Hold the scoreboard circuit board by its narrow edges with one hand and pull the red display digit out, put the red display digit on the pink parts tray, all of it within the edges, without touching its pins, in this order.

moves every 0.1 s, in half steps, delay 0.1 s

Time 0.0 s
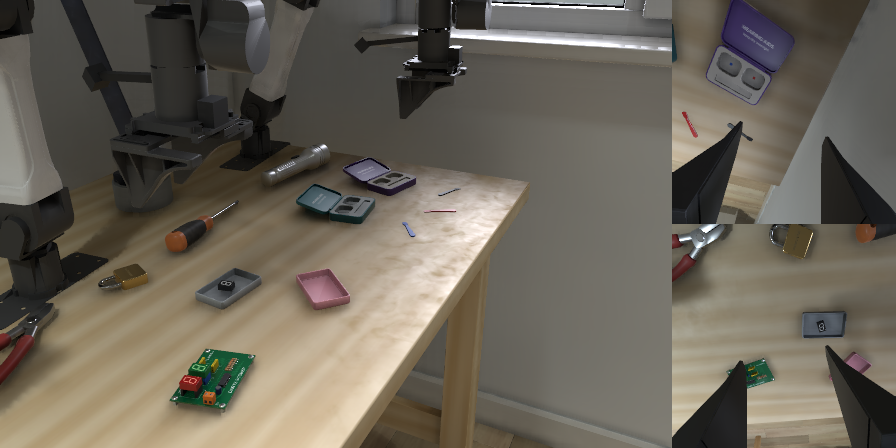C525 R450570424499600501537499593075 L534580546498600500538500593075

hold
R502502496500496500500
R505504493500490500500
R508510488500480500500
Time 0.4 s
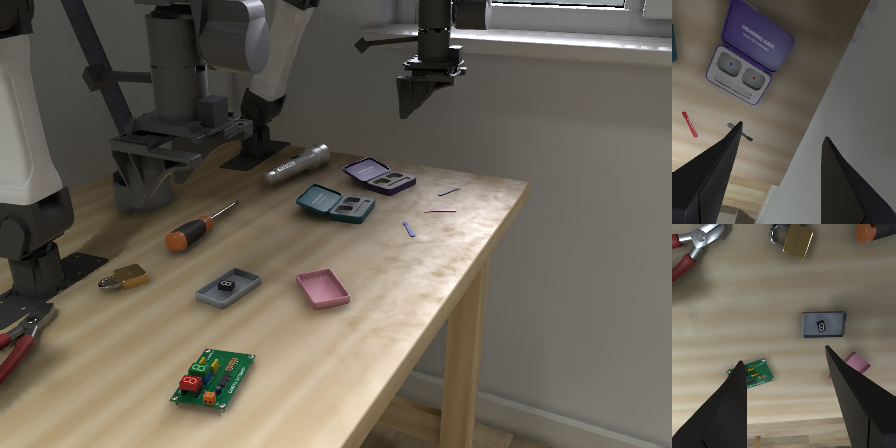C525 R450570424499600501536499593075 L534580546498600500538500593075

R511518480498470501500
R515522474497462500500
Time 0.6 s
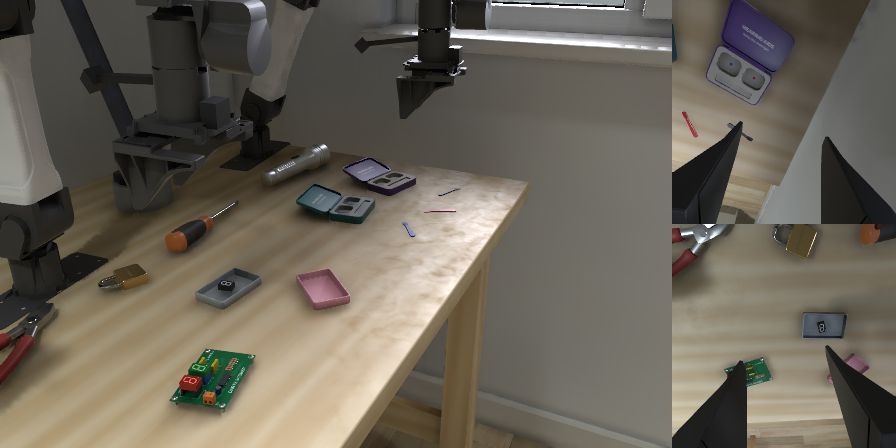C525 R450571423499600501532499595075 L534580546498600500538500593075

R516526470497458500500
R519526470498456501500
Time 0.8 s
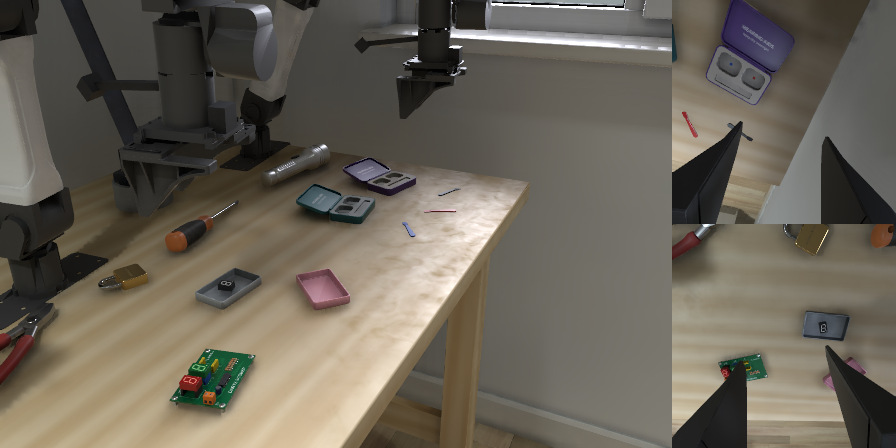C525 R452572421499600500521500598075 L534580546498600500538500593075

R519526470498454501500
R516526470498454501500
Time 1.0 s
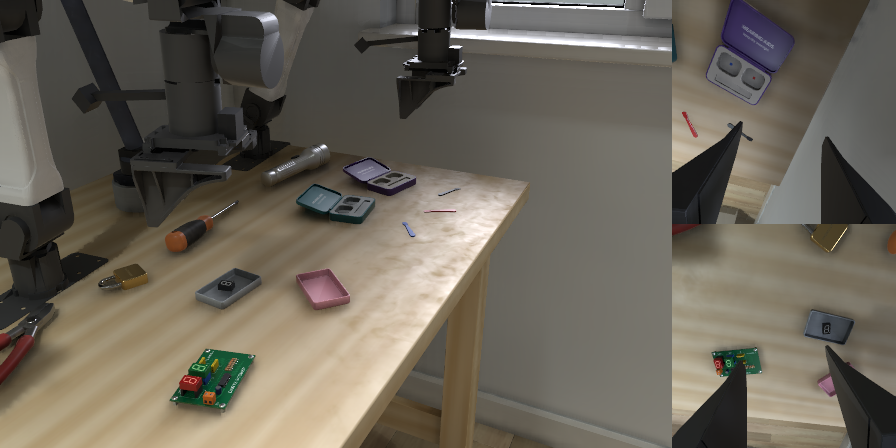C525 R453574418499600499508501600075 L534580546498600500538500593075

R516526470498454501500
R515528468498454501500
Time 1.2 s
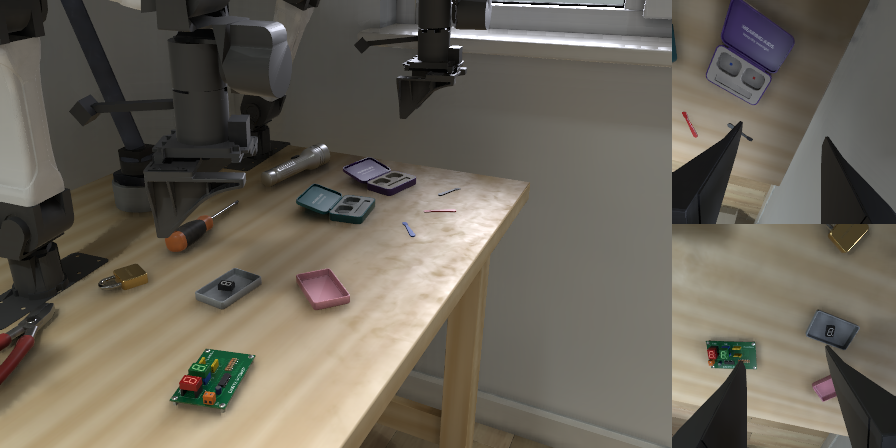C525 R455576416499600499494501600075 L534580546498600500538500593075

R515528468497454503500
R515528468497456503500
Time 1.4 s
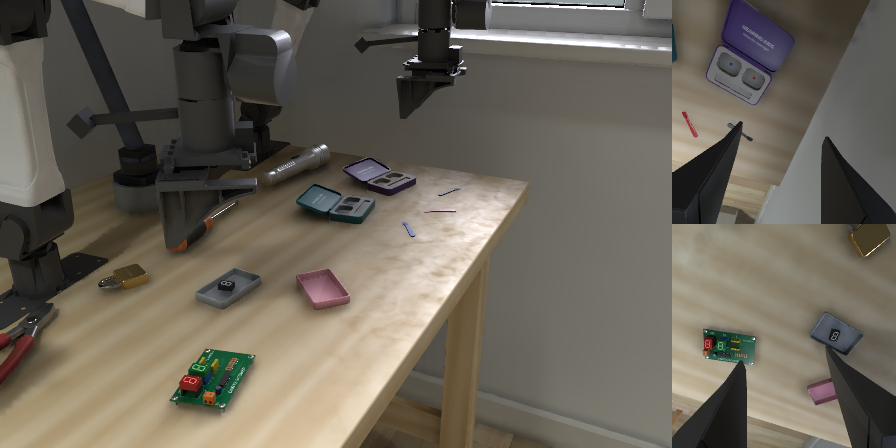C525 R456579413499600498481502598075 L534580546498600500538500593075

R515528468497456503500
R516528470497456503500
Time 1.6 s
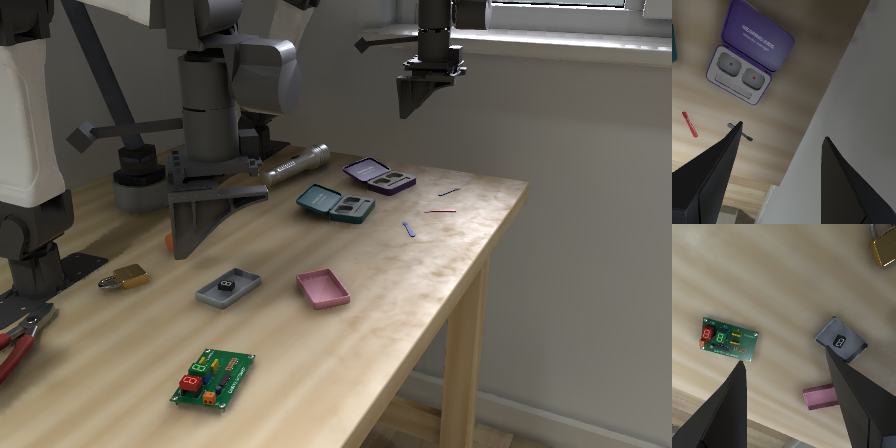C525 R458581411499600497468502595075 L534580546498600500538500593075

R516526470498454504500
R516524470498454504500
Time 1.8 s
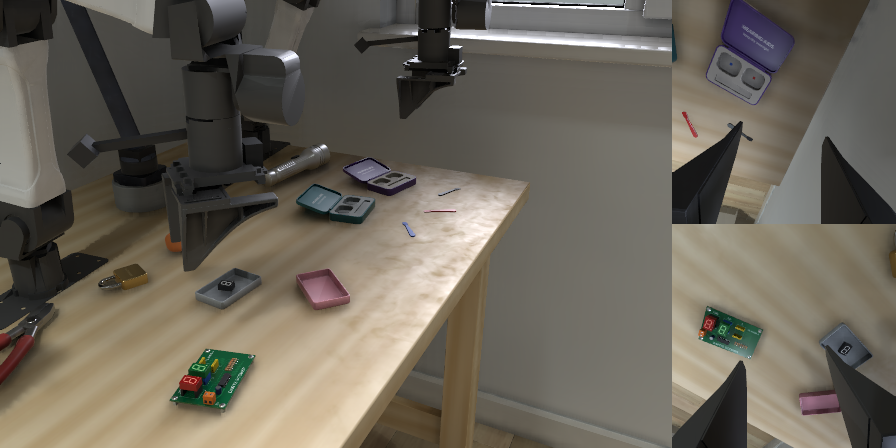C525 R459583408499600496455503589075 L534580546498600500538500593075

R515526468498454504500
R513526470498454504500
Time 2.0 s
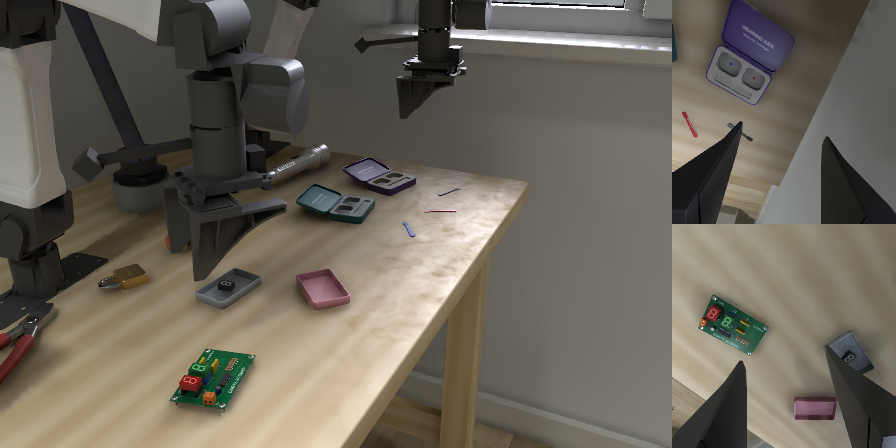C525 R461585406499600496443503582075 L534580546498600500538500593075

R515526471498454504500
R515526471498456504500
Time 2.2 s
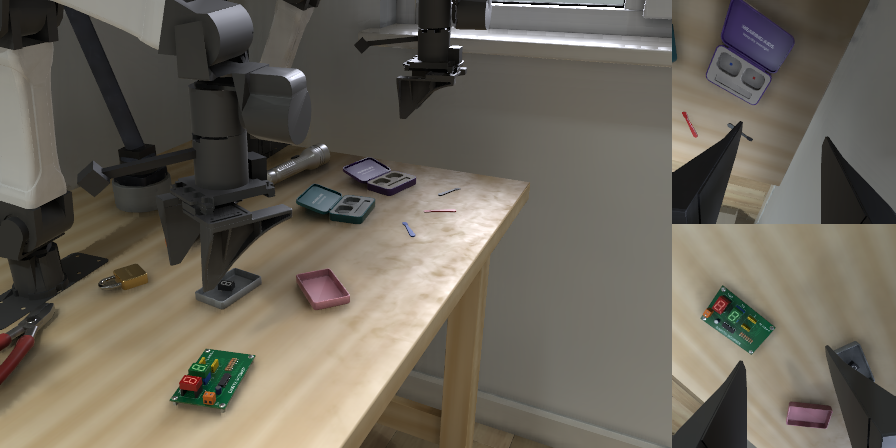C525 R462587403499600495433503574075 L534580546498600500538500593075

R516526470498456504500
R515526468498456504500
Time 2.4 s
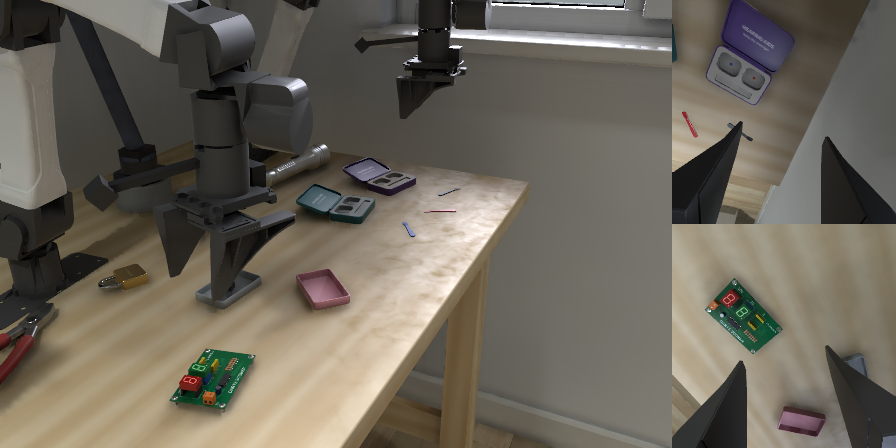C525 R464589401499600494423503564075 L534580546498600500538500593075

R515526468498454504500
R515526468498454504500
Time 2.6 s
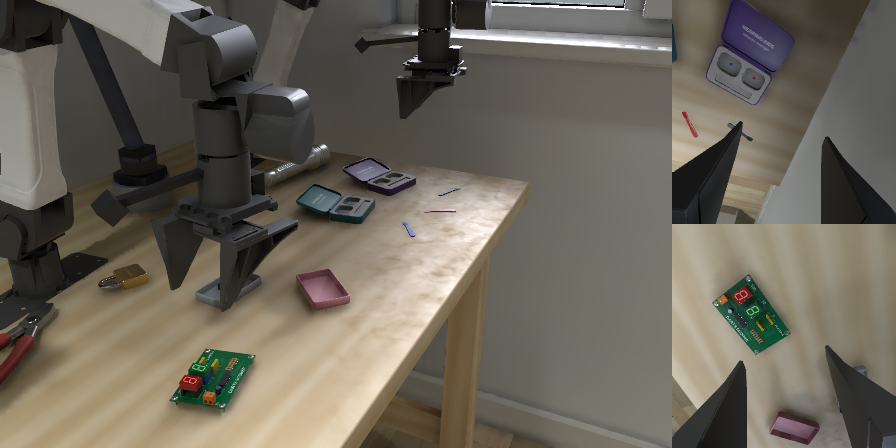C525 R465591398499600493415502553075 L534580546498600500538500593075

R513526470498456504500
R512524474498462504500
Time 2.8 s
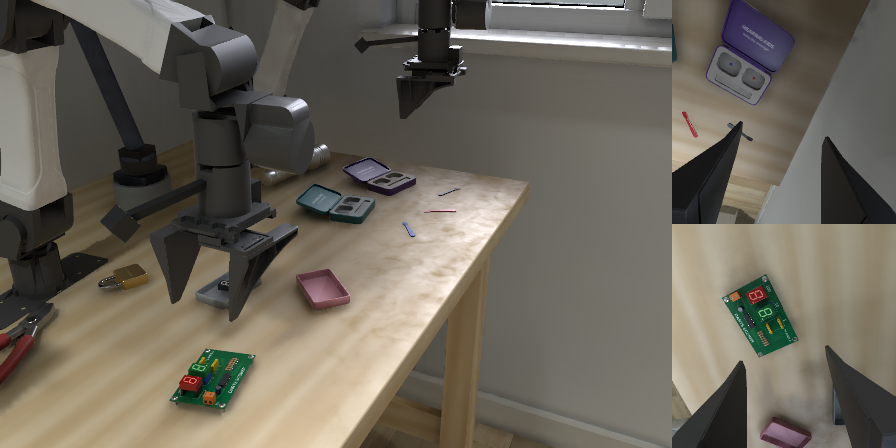C525 R466593395499600493409502541075 L534580546498600500538500593075

R509520479498470504500
R505514488500480503500
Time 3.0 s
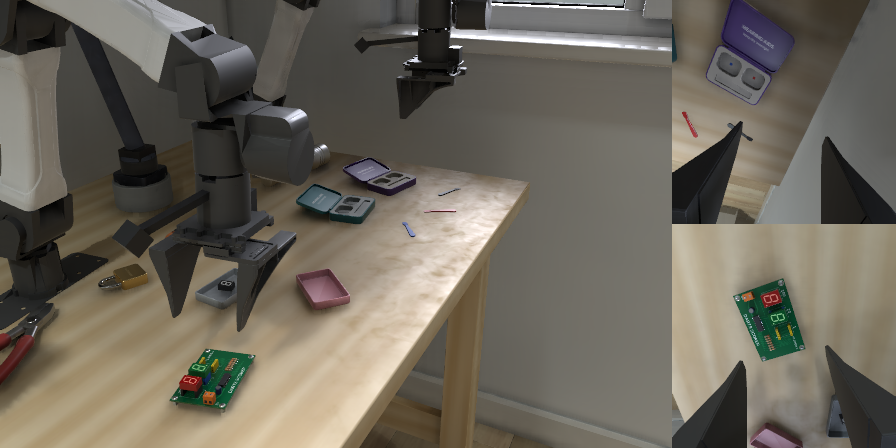C525 R468595393499600492404501530075 L534580546498600500538500593075

hold
hold
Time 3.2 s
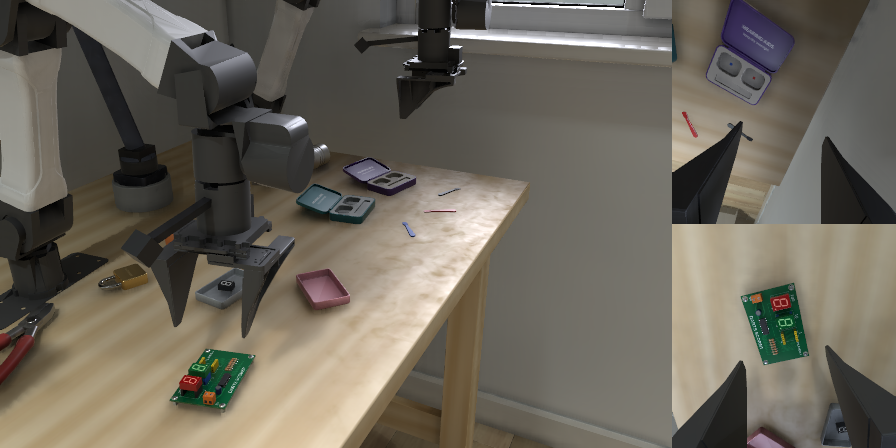C525 R469596392499600492403501523075 L534580546498600500538500593075

hold
R500516503
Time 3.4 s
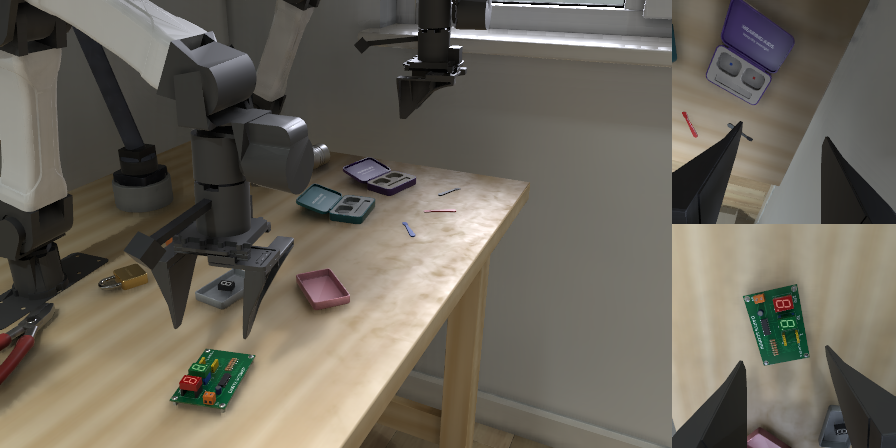C525 R469596392499600492402501521075 L534580546498600500538500593075

R501530507498500501500
R502550511497500500500
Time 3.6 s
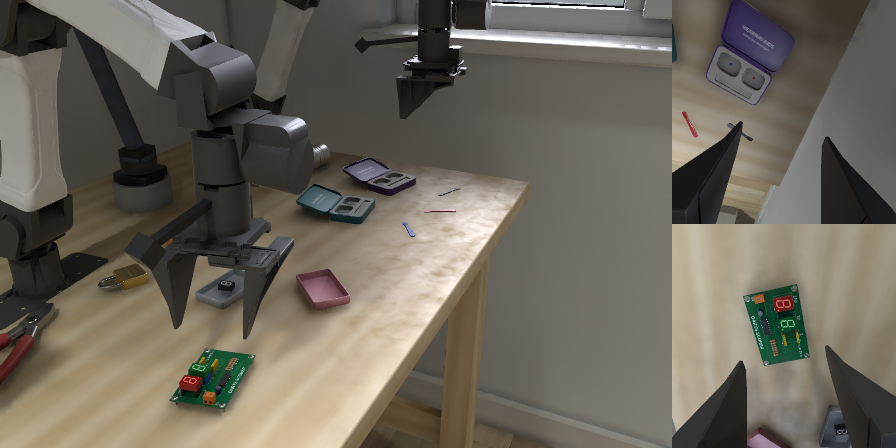C525 R469596392499600492402501521075 L534580546498600500538500593075

R506562516497498500500
R506560516
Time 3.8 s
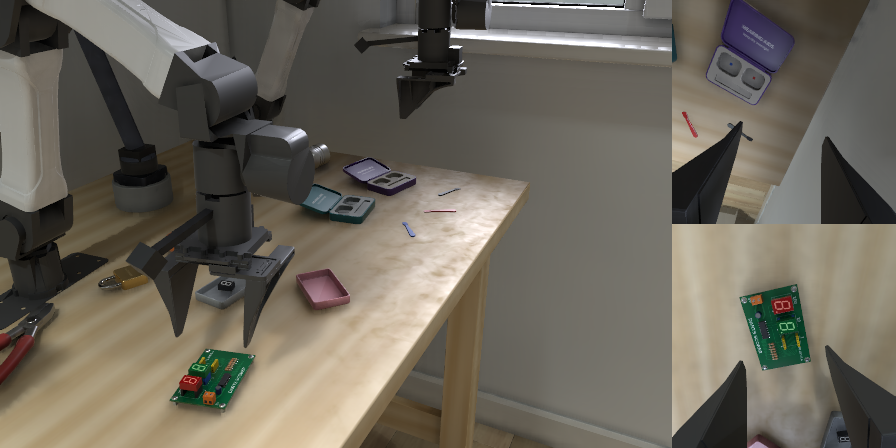C525 R469600392499600491402501521075 L534580546498600500538500593075

R505552512
R501538507
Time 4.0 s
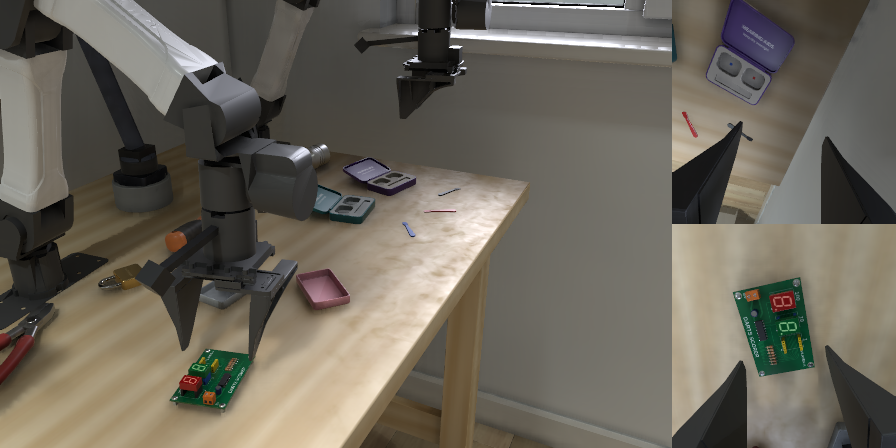C525 R470605394499600490402501520075 L534580546498600500538500593075

R498526504
hold
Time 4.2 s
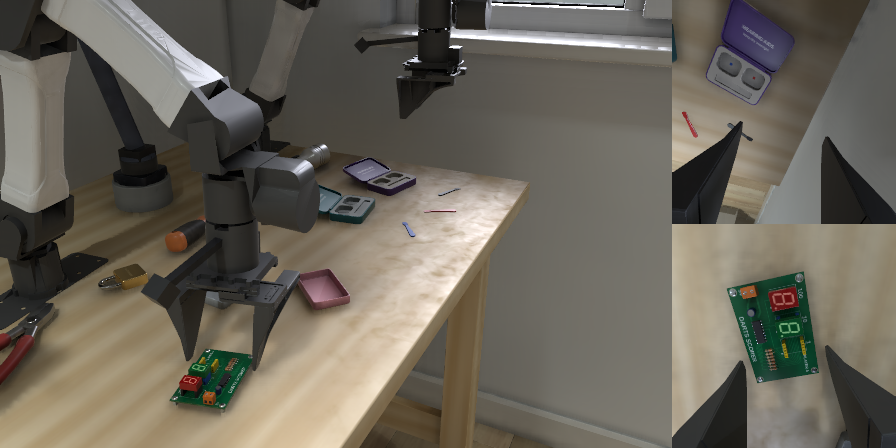C525 R470609395499600490402501520075 L534580546498600500538500593075

hold
R498508501498500501475
